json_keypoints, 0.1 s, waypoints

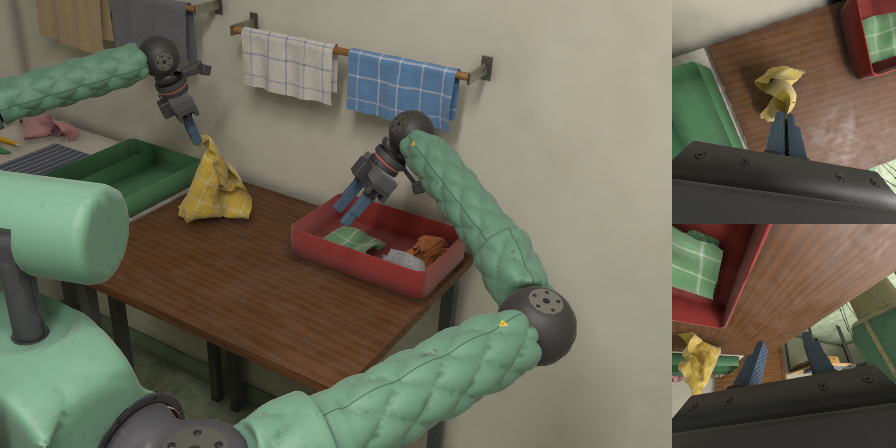R 788 28 180, -45 44 -78, -69 -73 -1, 50. L 826 461 222, 28 -15 -95, -51 -86 -2, 2. Camera -357 -710 903, 73 48 -48, 56 -83 2
{"right": {"points": [841.6, -24.2, 273.5, 811.7, 53.6, 180.4, 763.8, 2.9, 179.6]}, "left": {"points": [792.6, 478.5, 336.2, 820.4, 451.5, 222.1, 831.6, 470.5, 222.5]}}

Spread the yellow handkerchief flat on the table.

{"right": {"points": [827.9, -35.5, 264.5, 801.3, 53.1, 180.5, 748.3, 7.9, 178.6]}, "left": {"points": [785.6, 459.5, 366.8, 804.7, 433.6, 250.6, 819.0, 451.5, 251.2]}}
